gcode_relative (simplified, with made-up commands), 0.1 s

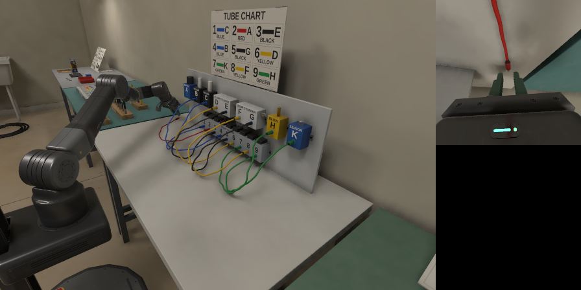R 763 525 904, 52 23 -82, -39 92 0, 22. Base. Camera 106 -821 1422, 53 72 -45, 81 -59 1

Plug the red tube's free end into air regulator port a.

G91 G1 X0.1 Y0.3 Z-7.7
